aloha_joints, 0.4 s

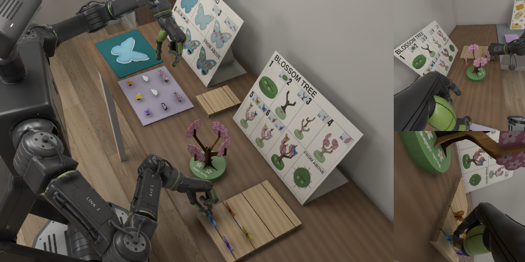R joints 59 62 -90 127 4 -92 53, 440 -337 47, 16 -67 -73, 99 13 9, 0, tips 15 38 124, 17 52 126, 7 43 73, -10 40 65, -21 39 59. L joints 67 43 -42 94 101 -87 8, 463 135 254, -37 -29 -88, -65 76 3, 29, tips 15 -17 124, 15 -77 126, 6 -43 74, -10 -40 66, -21 -39 59. Torso joints 444. Base. Camera 207 -916 1144, 21 62 -76, 94 -33 0
[1.174, 0.746, -0.732, 1.647, 1.764, -1.521, 0.137, 0.30, 0.015, -0.017, 0.124, 0.015, -0.077, 0.126, 0.006, -0.043, 0.074, -0.010, -0.040, 0.066, -0.021, -0.039, 0.059, 1.022, 1.076, -1.569, 2.211, 0.072, -1.606, 0.929, 0.00, 0.015, 0.038, 0.124, 0.017, 0.052, 0.126, 0.007, 0.043, 0.073, -0.010, 0.040, 0.065, -0.021, 0.039, 0.059, 0.444, 0.000, 0.000, 0.000]

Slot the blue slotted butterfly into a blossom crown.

[1.174, 0.746, -0.732, 1.647, 1.764, -1.521, 0.137, 0.30, 0.015, -0.017, 0.124, 0.015, -0.077, 0.126, 0.006, -0.043, 0.074, -0.010, -0.040, 0.066, -0.021, -0.039, 0.059, 1.055, 1.094, -1.534, 2.251, 0.122, -1.634, 0.891, 0.00, 0.015, 0.045, 0.122, 0.018, 0.044, 0.123, 0.007, 0.043, 0.068, -0.010, 0.040, 0.061, -0.020, 0.039, 0.056, 0.444, 0.000, 0.000, 0.000]
